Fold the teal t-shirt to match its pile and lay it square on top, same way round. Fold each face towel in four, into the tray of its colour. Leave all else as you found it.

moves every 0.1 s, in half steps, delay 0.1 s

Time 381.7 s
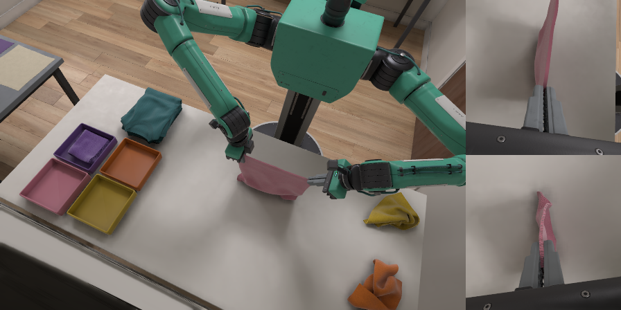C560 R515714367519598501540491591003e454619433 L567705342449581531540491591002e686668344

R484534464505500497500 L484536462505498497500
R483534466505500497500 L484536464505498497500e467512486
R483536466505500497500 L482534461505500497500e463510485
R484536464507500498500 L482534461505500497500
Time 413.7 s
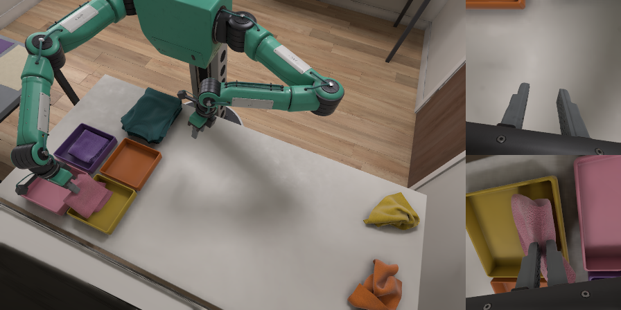C560 R367736347520598491411522540009e347663444 L473718400476597495551517584034e579667405

R485500510499500498500
R472502517497500495500
R463504520496500493500
R461504520495500490500
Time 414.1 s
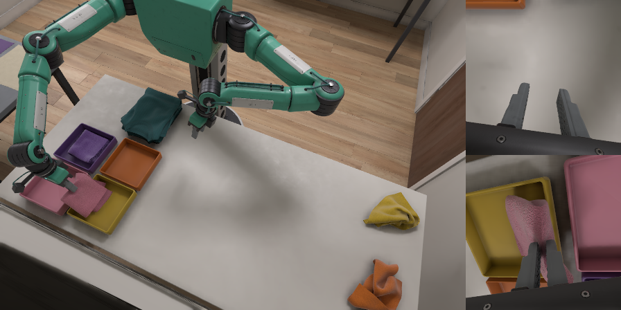C560 R362737350523597490411525539009e342664447 L473718400476597495551517584034e579667405

R463504518497500491500
R463504518496500493500
R465504519498500493500
R465504519498500493500
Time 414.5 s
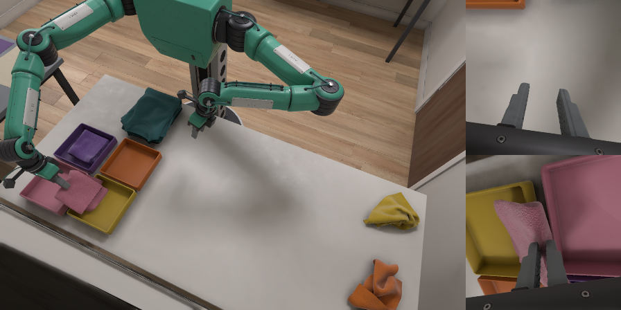C560 R355738353528595488413531539009e336666452 L473718400476597495551517584034e579667405

R463504518496500493500
R463504518496500493500
R463504518496500493500
R465504519498500493500
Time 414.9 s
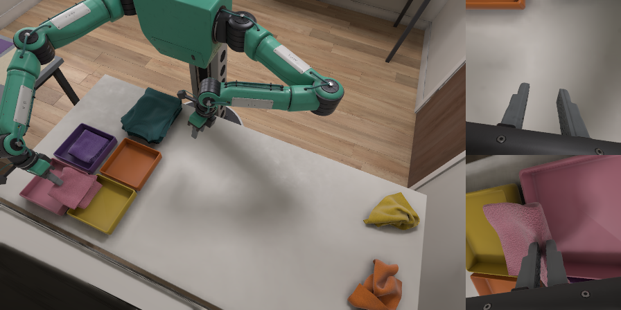C560 R347739356533593485415536538009e330668456 L473718400476597495551517584034e579667405

R468506518497500495500
R470506516497500495500
R470506516
R470506516499500498500
